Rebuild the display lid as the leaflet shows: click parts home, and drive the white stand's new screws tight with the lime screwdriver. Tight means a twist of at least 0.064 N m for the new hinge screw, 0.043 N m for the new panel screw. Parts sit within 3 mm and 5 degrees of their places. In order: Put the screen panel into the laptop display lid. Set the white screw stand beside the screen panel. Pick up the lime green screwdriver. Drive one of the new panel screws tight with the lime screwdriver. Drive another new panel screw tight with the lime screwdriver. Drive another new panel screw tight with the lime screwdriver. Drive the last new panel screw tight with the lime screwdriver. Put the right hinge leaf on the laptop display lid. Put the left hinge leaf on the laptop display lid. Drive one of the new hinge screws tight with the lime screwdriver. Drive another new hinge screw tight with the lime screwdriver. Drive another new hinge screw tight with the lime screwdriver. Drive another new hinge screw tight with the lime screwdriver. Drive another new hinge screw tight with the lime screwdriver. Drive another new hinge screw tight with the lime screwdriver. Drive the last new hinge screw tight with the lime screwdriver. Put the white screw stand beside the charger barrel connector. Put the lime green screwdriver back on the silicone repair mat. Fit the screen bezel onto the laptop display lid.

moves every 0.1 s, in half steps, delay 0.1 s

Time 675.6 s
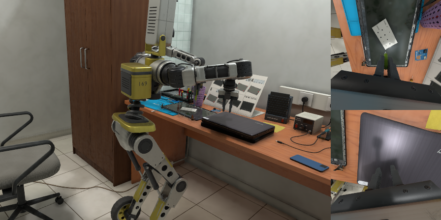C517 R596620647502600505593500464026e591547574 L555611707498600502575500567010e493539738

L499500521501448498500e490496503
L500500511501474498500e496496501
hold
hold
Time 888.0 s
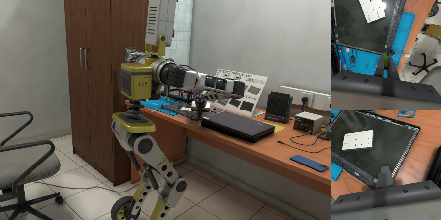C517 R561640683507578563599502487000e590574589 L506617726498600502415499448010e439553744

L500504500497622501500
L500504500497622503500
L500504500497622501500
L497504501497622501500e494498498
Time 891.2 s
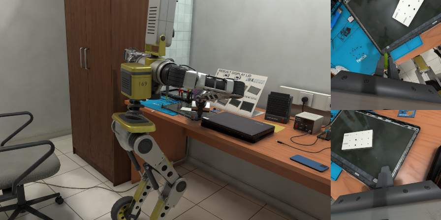C517 R561640683507578563599502487000e590573589 L507616726498600502513502401010e439553744

L499500502501380498500
L499500502501380496500
L500500500503380499500e500496500
L500500500503380499500
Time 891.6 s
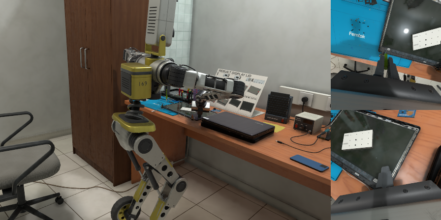C517 R561640683507578563599502487000e590573589 L506616726498600502585502447010e438553744

L500500500503380499500
L498502499503380499500
L498500499503380497500
L498500499503380497500e499498497
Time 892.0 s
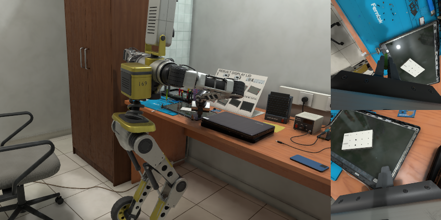C517 R561640683507578563599502487000e590573589 L506616726498600502594502534010e438554744

L500500500503378497500
L503500499503378499500
L501502498501380498500
L500500500503380497500e498498499
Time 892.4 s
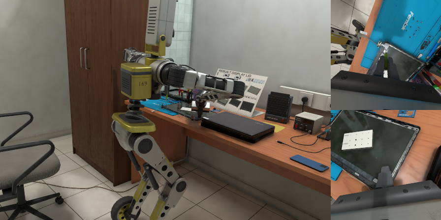C517 R561640683507578563599502487000e590573589 L506616726498600502532499595010e438554744

L500500500503380497500
L501500498503380499500
L501500498503378499500
L502500501503378499500e502496501
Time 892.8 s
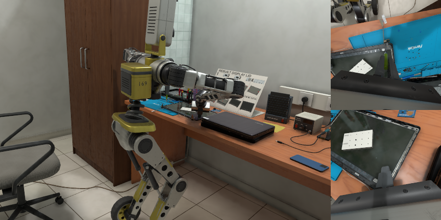C517 R561640683507578563599502487000e590573589 L506616726498600502446497584010e438554744

L502500501503380499500
L502500501503380499500
L500500500503380499500
L500500500503380497500e501494498
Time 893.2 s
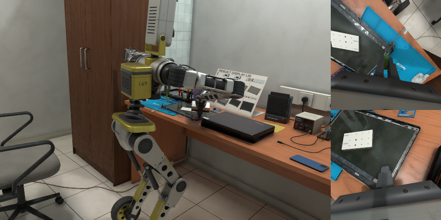C517 R561640683507578563599502487000e590573589 L506616726498600502400497510010e439553744

L502502501503380497500
L502502501503380499500
L500502500501386498500
L502504501501428498500
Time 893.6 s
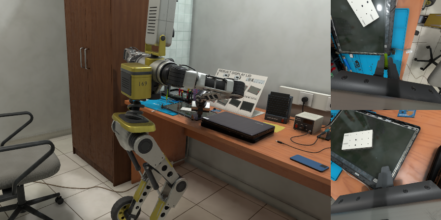C517 R561640683507578563599502487000e590573589 L507617726498600502430500429010e439553744

L499508502500474500500
L499506502
L499506502500508500500
L500506500499550502500
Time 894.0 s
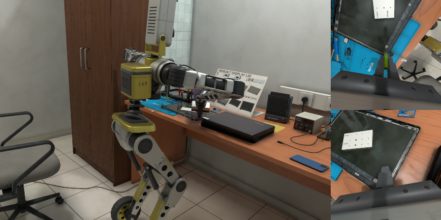C517 R561640683507578563599502487000e590573589 L507617726498600501446500416010e439553744

L500504500499596502500
L500504500497618501500e498498499
L499504502497622501500
L500504500497624501500
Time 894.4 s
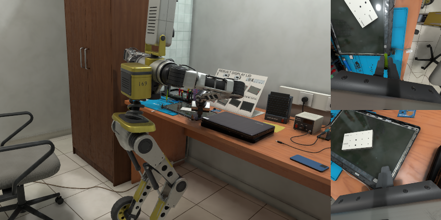C517 R561640683507578563599502487000e590573589 L506617726498600501405498468010e439553744

L500506500497624501500
L499506502497622501500
L499504502497622501500e496498499
L499504502497624501500
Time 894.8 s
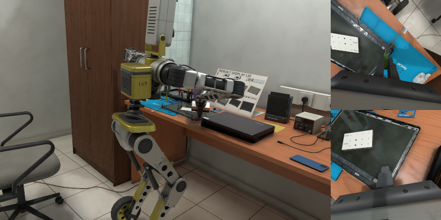C517 R561640683507578563599502487000e590573589 L506617726497600502416497554010e439553744

L499504502497624501500
L499504502497622501500
L499504502496622501500e497496497
L499504502496624501500
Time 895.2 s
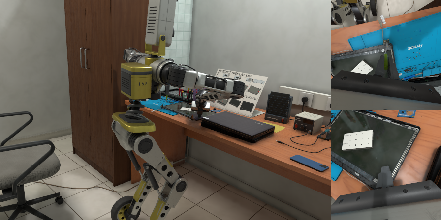C517 R561640683507578563599502487000e590573589 L506617726498600502491498600010e438553744

L502504501497624501500
L502506501497622501500
L500506500497622503500
L500504500495624502500
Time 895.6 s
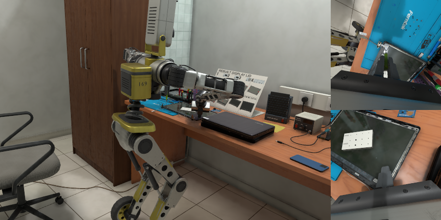C517 R561640683507578563599502487000e590574589 L506617726498600502572500569010e438553744

L500504500495624502500
L500506500495622502500e500498500
L500506500497622503500
L500504500497624503500
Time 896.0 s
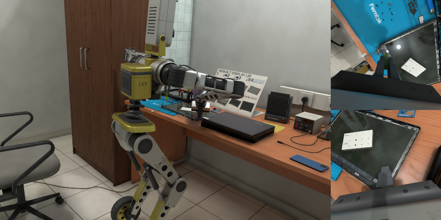C517 R561640683507578563599502487000e590573589 L506617726498600502599502487010e439553744

L500504500497624503500
L500506500497622503500e500496500
L500506500497622503500
L500504500497624503500
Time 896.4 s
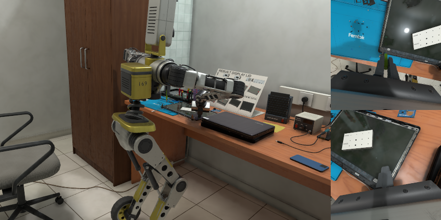C517 R561640683507578563599502487000e590573589 L507617726498600502551503414010e439553744

L500504500497616503500
L500506500497572501500
L500506500500528500500
hold
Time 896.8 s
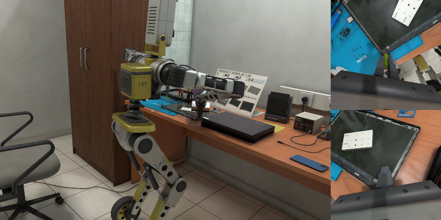C517 R561640683507578563599502487000e590573589 L507617726498600502489501401010e439553745

hold
L499500502
L499496502500492500500
L500496500500452500500e500496500
